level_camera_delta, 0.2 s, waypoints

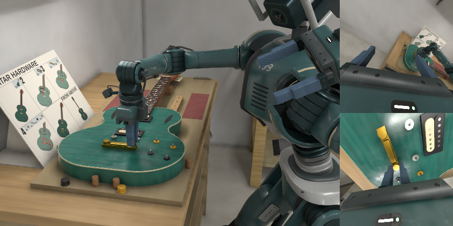R -107 514 998, 0 100 0, 31 0 95, 18. L 183 205 645, -88 46 8, -4 -24 97, 110. Base. Camera 616, 0 39 92, 100 -1 0

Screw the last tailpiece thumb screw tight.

R500500499499505500482 L500500500 B500500500
